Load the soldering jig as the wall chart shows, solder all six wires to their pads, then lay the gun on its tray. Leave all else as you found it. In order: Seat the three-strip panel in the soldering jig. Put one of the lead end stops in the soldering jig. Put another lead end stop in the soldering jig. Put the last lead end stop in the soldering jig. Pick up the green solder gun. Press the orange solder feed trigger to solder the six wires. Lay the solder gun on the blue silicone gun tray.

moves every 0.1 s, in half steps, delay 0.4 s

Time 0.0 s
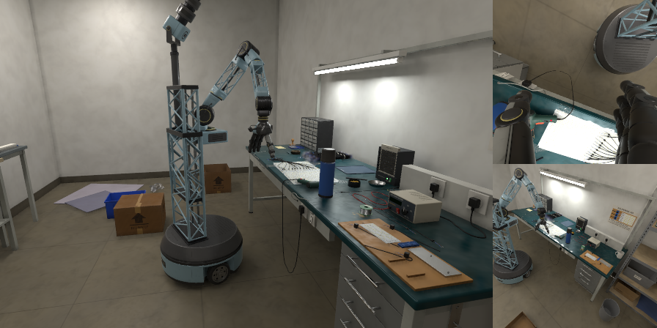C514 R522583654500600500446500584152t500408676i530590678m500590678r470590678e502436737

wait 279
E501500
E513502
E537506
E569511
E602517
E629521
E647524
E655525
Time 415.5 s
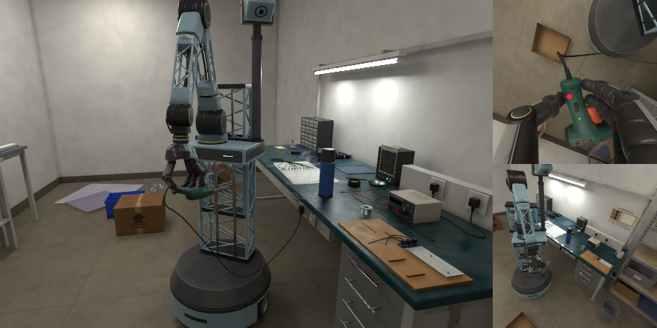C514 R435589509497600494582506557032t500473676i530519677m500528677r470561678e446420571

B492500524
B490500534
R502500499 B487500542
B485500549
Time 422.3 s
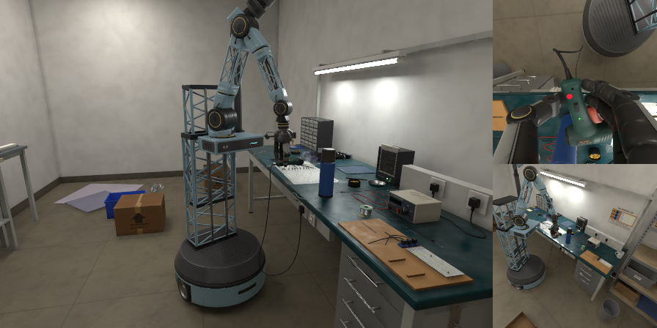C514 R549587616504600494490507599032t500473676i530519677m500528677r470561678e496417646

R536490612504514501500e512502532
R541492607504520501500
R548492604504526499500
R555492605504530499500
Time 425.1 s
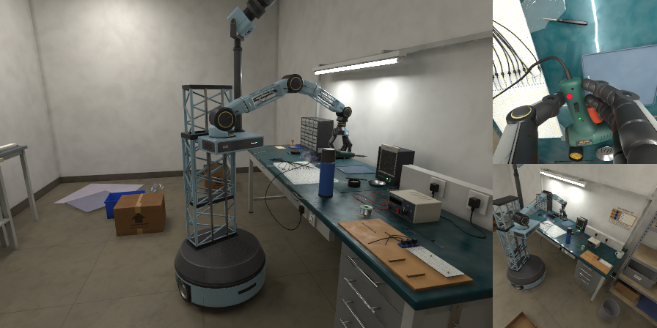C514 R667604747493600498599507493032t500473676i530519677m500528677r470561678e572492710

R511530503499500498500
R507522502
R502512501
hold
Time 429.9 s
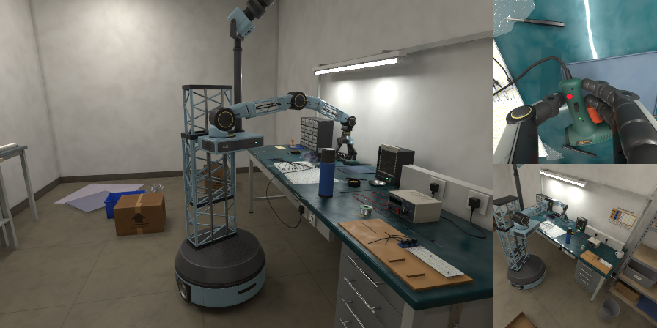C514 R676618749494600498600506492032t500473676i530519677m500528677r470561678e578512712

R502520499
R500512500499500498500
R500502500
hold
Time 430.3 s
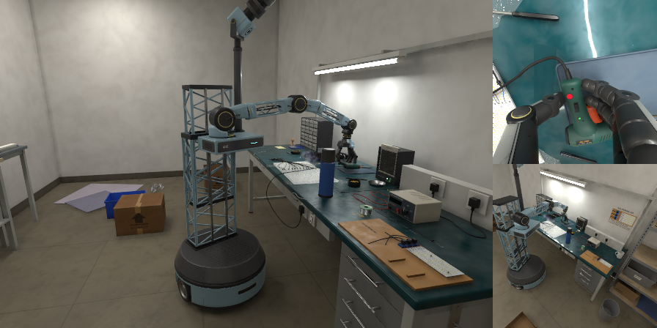C514 R677624749494600497599506491032t500473676i530519677m500528677r470561678e579518712

hold
hold
hold
hold
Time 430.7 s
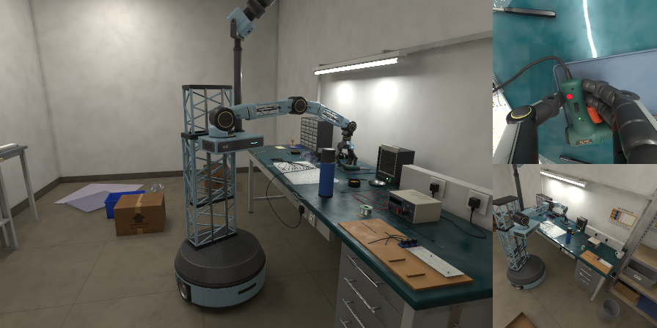C514 R677626749494600497599505491032t500473676i530519677m500528677r470561678e579519712

hold
hold
hold
hold
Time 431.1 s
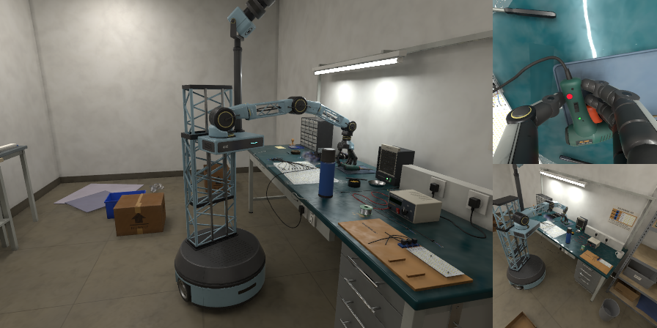C514 R677626749494600497599505491032t500473676i530519677m500528677r470561678e579519712

hold
R500502500
R500504500
R500506500
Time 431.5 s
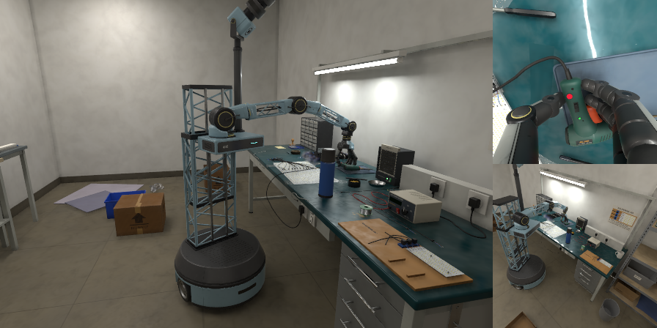C514 R677626749494600497599505491032t500473676i530519677m500528677r470561678e579519712

R500506500
R498506499
R499506498
R500506500
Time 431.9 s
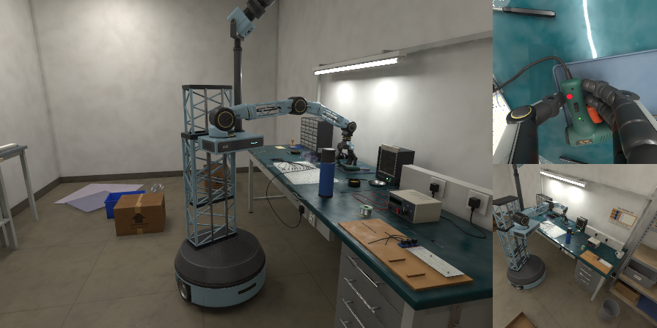C514 R677627749494600497599505491032t500473676i530519677m500528677r470561678e579520712

R500508500
R500510500
R500496500
hold
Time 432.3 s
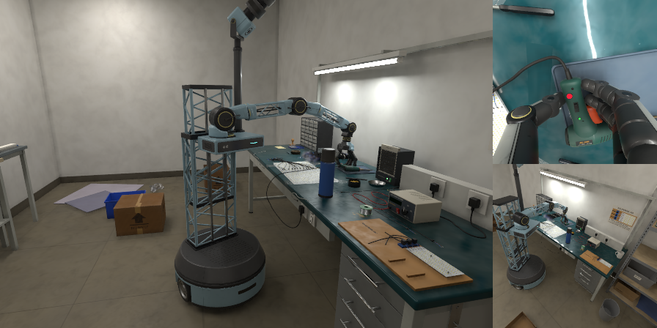C514 R677629749494600497599505491032t500473676i530519678m500528677r470561678e579521712

hold
R498500499
hold
hold
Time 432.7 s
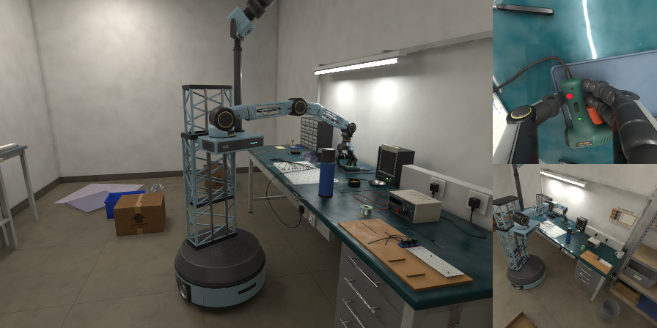C514 R677629749495600497599505491032t500473676i530519678m500528677r470561678e579521712

hold
hold
hold
hold
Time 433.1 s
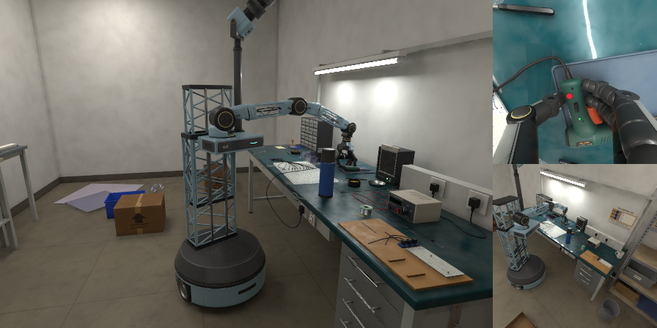C514 R677629749495600497600505492032t500473676i530519678m500528677r470561678e579521712

hold
hold
R500500500t500514496i500490497m500488497r500499500
Rt500501500i500499500m500499500r500499500
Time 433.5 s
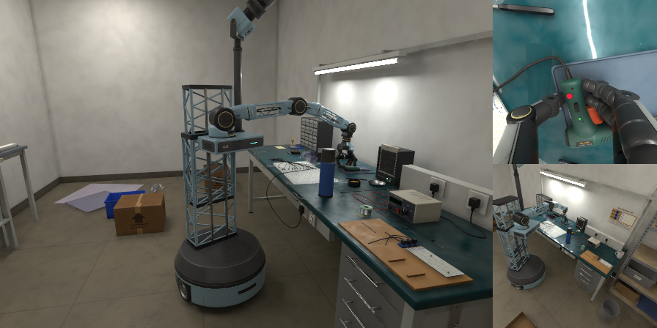C514 R677629749495600497600505492032t500473676i530519678m500528677r470561678e579521712

Rt500499500i500501500m500501500r500501500
Rr500501500
Rt500500499i500500499r500501500
Rt500499500i500501500m500501500r500499500
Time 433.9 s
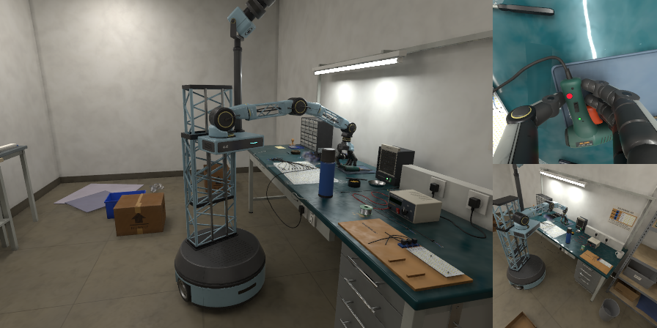C514 R677629749495600497600505492034t500472676i530520678m500529678r470561678e579521712

Rt500495500i500508500m500505500r500529497
Rt500491500i500516500m500510500r500544492
Rt500488500i500516500m500512500r500544489
Rt500488500i500514500m500511500r500533485
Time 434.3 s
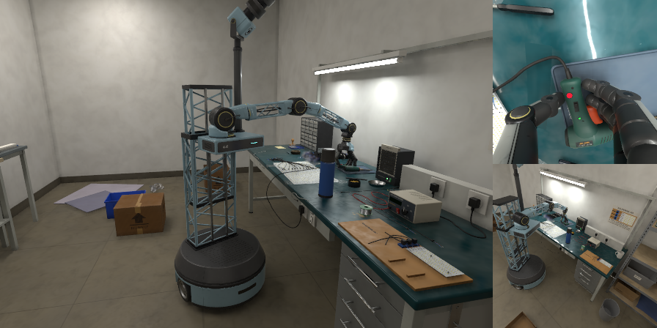C514 R677629749495600497600505491037t500470676i530521678m500531678r470562678e579521712

Rt500489500i500511500m500511500r500517490
Rt500489500i500511500m500511500r500513491
Rt500488500i500512500m500511500r500508494
Rt500488500i500512500m500511500
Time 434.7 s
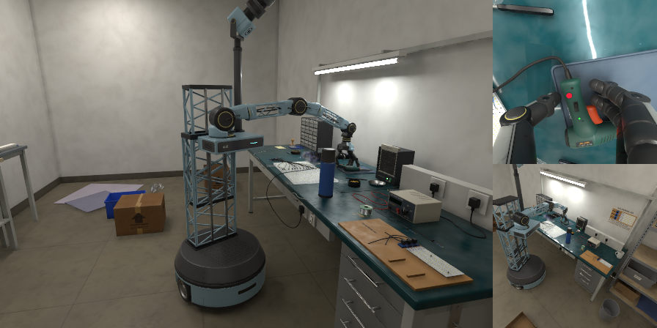C514 R677629749495600497599505491059t500459676i530538678m500542678r470611668e579521712

Rt500492500m500507500r500502498
Rm500503500r500501499
Rm500499500r500503497
Rm500498500
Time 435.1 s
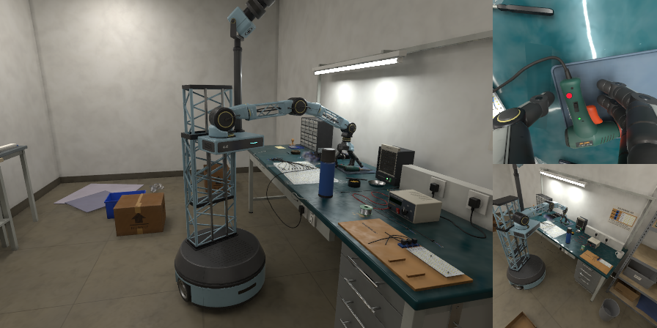C514 R677629749495600497599505491085t500447676i530551678m500555678r470624658e579521712

Rm500497500
Rm500498500
hold
Ri500502500
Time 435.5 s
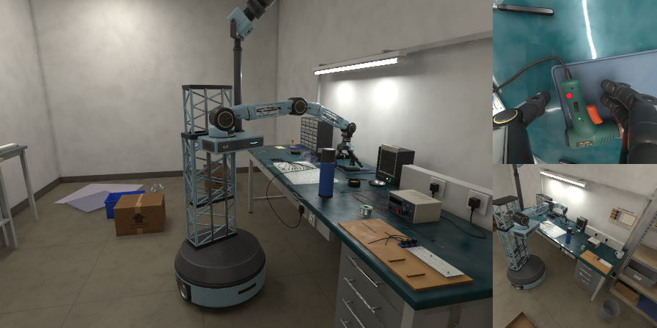C514 R677629749495600497600505491091t500443676i530555678m500557678r470622659e579521712

hold
hold
R499492498
R499480498
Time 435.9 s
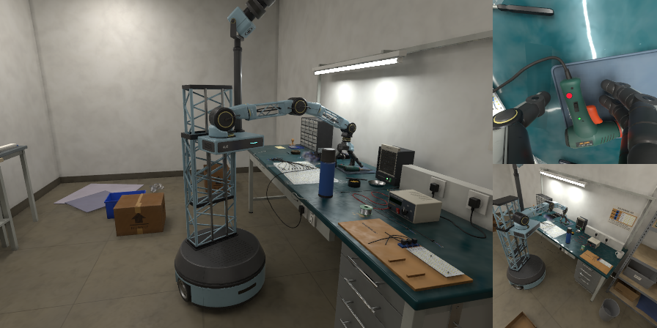C514 R677629749495600497600505491090t500443676i530555678m500556678r470623659e579521712

R500462500i500500499
R500442500i500499500
R500424500
R499410498
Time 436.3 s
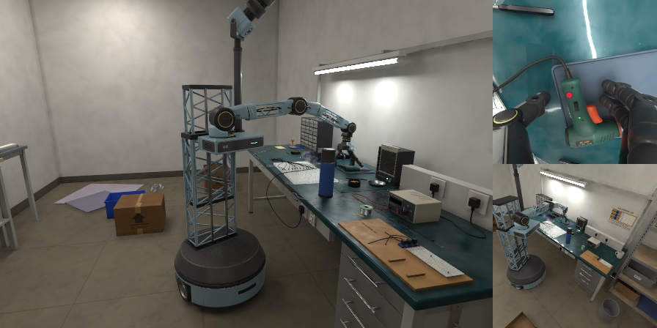C514 R677627748495600497599505491090t500443676i530556678m500556678r470623659e579519712

R498408499501500502500
R498416501
R500434500
R500454500
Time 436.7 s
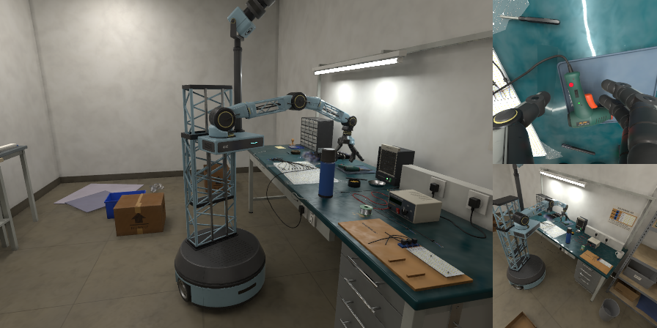C514 R677612749495600497600505491090t500443676i530555678m500556678r470623659e577510711

R499472498
hold
hold
hold
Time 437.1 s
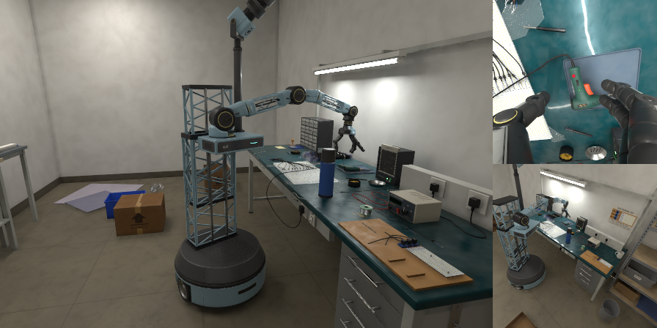C514 R677598749494600498599505491090t500443676i530555678m500556678r470623659e576502711

hold
hold
hold
hold
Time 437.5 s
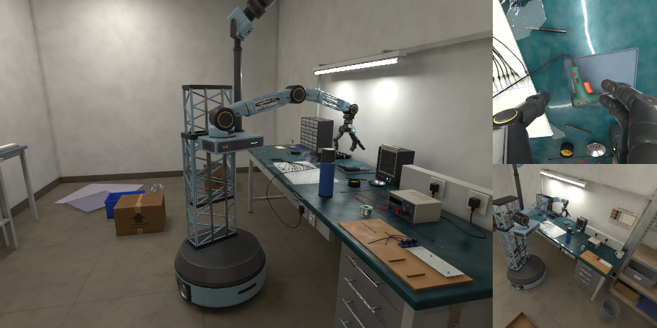C514 R677597748494600497599506491090t500443676i530555678m500556678r470623659e576502710

hold
hold
hold
hold
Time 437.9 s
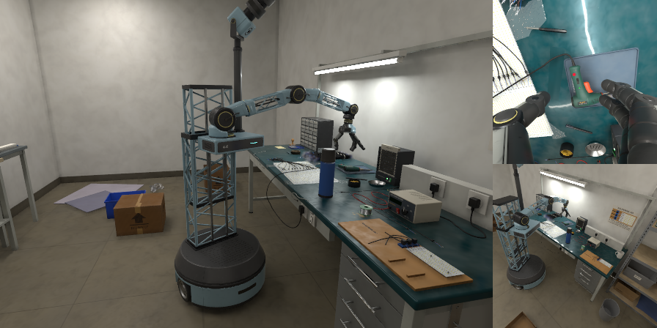C514 R677597748494600497599506491090t500443676i530555678m500556678r470623659e576502710

hold
hold
hold
hold
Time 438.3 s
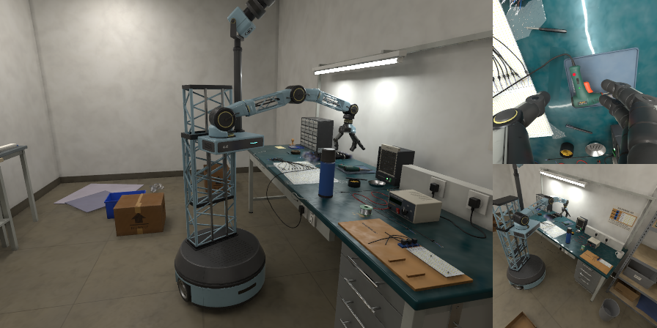C514 R677597748494600497599506491090t500443676i530555678m500556678r470623659e576502710

hold
hold
hold
hold
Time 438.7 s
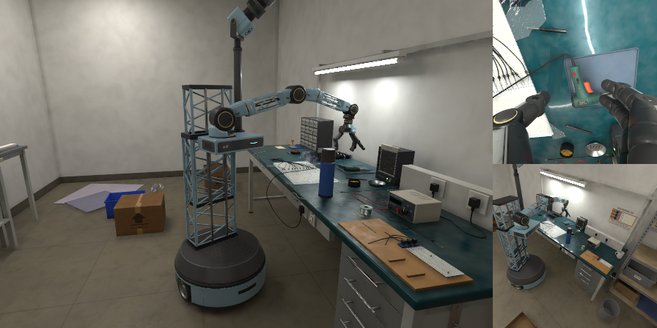C514 R677597748494600497599506491090t500443676i530555678m500556678r470623659e576502710

hold
hold
hold
hold
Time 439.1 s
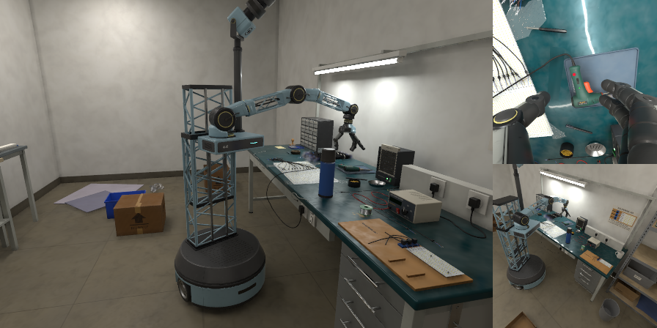C514 R677597748494600497599506491090t500443676i530555678m500556678r470623659e576502710

hold
hold
hold
hold
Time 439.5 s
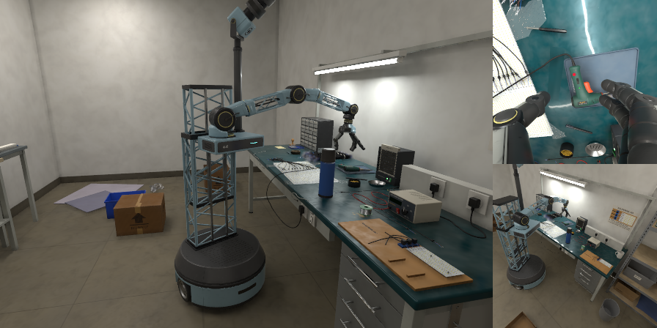C514 R677597748494600497599506491090t500443676i530555678m500556678r470623659e576502710

hold
hold
hold
hold
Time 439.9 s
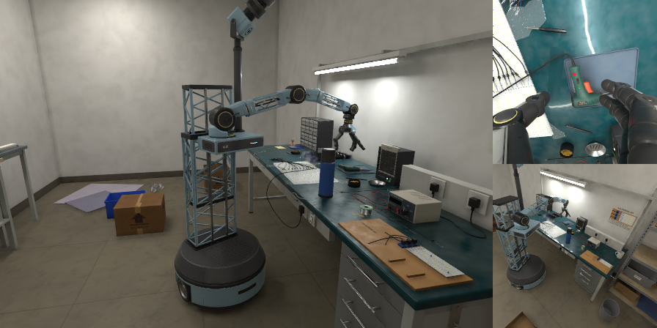C514 R677597748494600497599506491090t500443676i530555678m500556678r470623659e576502710

hold
hold
hold
hold
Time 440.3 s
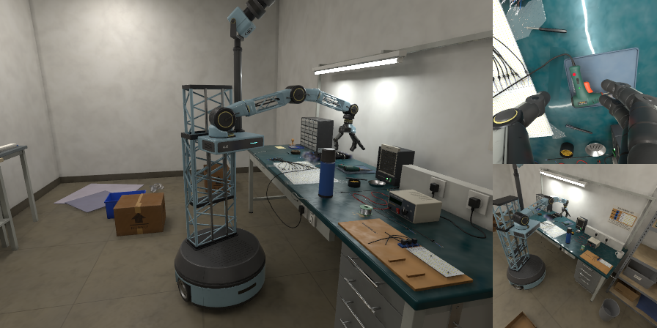C514 R677597748494600497599506491090t500443676i530555678m500556678r470623659e576502710

hold
hold
hold
hold
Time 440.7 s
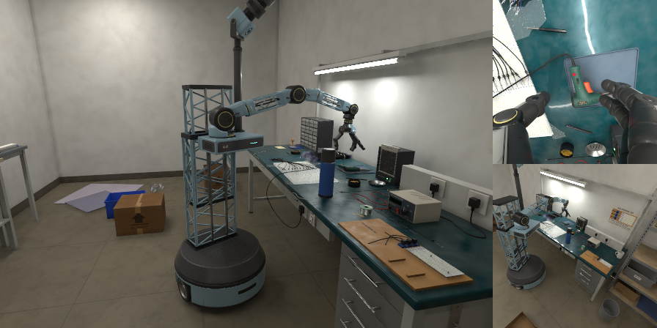C514 R677597748494600497599506491090t500443676i530555678m500556678r470623659e576502710

hold
hold
hold
hold
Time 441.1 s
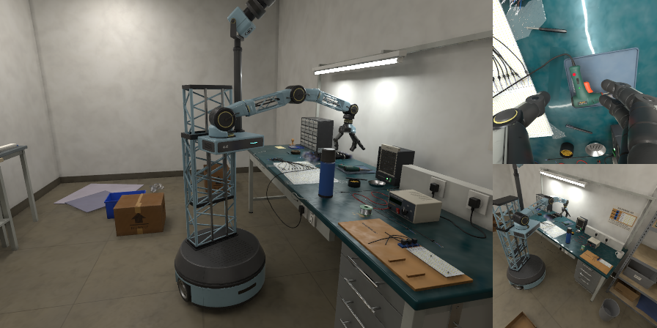C514 R677597748494600497599506491090t500443676i530555678m500556678r470623659e576502710

hold
hold
hold
hold
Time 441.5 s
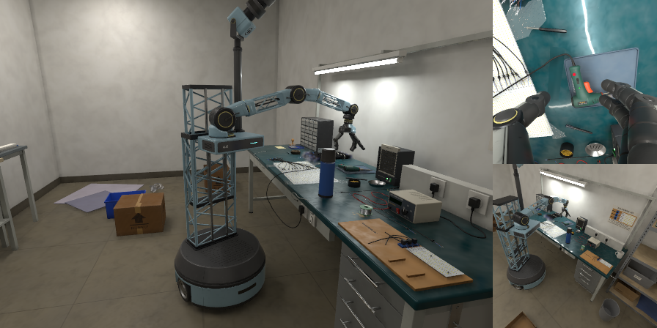C514 R677597748494600497599506491090t500443676i530555678m500556678r470623659e576502710

hold
hold
hold
hold
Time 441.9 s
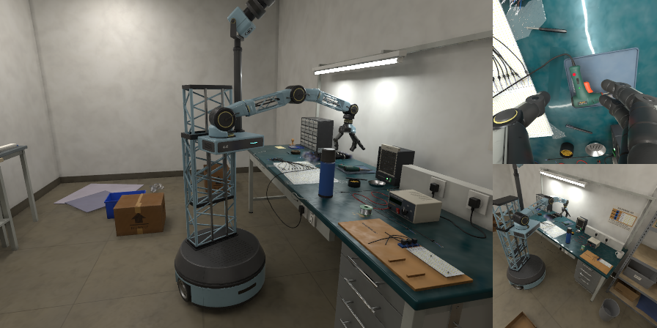C514 R677597748494600497599506491090t500443676i530555678m500556678r470623659e576502710

hold
hold
hold
hold
